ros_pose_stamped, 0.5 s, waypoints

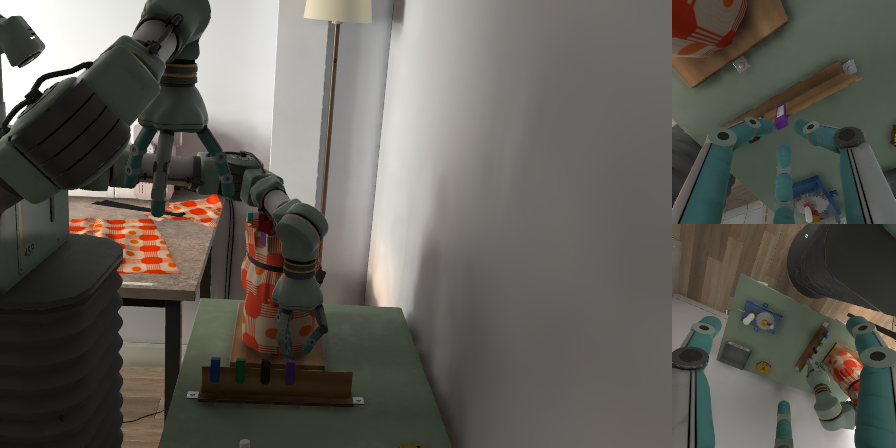R 356 -140 477, 0 0 -100, 0 100 0, 142, tips 0 -82 147, 71 41 147, -71 41 147. L 531 125 115, 0 0 -100, 100 9 0, 28, tips 0 22 147, 19 -11 147, -19 -11 146. Base. Camera 581 -1113 751, 1 95 -30, 100 2 8
right_pose: {position: {x: 0.3564, y: -0.1402, z: 0.4774}, orientation: {x: 0.000, y: -1.000, z: 0.000, w: 0.002}}
right_gripper: {position: 0.1421}
right_thumb: {thumb_x: 0.0000, thumb_y: -0.0818, thumb_z: 0.1467}
right_index: {index_x: 0.0707, index_y: 0.0408, index_z: 0.1467}
right_middle: {middle_x: -0.0707, middle_y: 0.0408, middle_z: 0.1467}
left_pose: {position: {x: 0.5312, y: 0.1251, z: 0.1150}, orientation: {x: 0.675, y: 0.738, z: 0.002, w: 0.000}}
left_gripper: {position: 0.0276}
left_thumb: {thumb_x: 0.0000, thumb_y: 0.0216, thumb_z: 0.1465}
left_index: {index_x: 0.0188, index_y: -0.0112, index_z: 0.1467}
left_middle: {middle_x: -0.0190, middle_y: -0.0109, middle_z: 0.1462}
base: {forward: 0.0000, left: 0.0000, turn_left: 0.000}

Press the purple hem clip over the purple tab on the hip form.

right_pose: {position: {x: 0.3564, y: -0.1401, z: 0.4773}, orientation: {x: 0.000, y: -1.000, z: 0.000, w: 0.001}}
left_pose: {position: {x: 0.5316, y: 0.1270, z: 0.1142}, orientation: {x: 0.676, y: 0.737, z: 0.002, w: 0.000}}
left_thumb: {thumb_x: 0.0000, thumb_y: 0.0219, thumb_z: 0.1466}
left_index: {index_x: 0.0186, index_y: -0.0114, index_z: 0.1465}
left_middle: {middle_x: -0.0191, middle_y: -0.0109, middle_z: 0.1462}
base: {forward: 0.0000, left: 0.0001, turn_left: 0.000}
